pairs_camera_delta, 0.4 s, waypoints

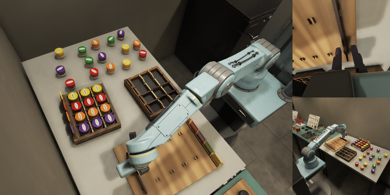R -31 257 777, -10 54 83, -87 35 -33, 23. Base. Camera 861, 9 -54 -84

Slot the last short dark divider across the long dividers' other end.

position x=-6 y=+22 z=+29 rotation rx=-0.1 ry=+0.6 rz=-0.4 | base forward=+0 left=+0 turn_left=+0.0
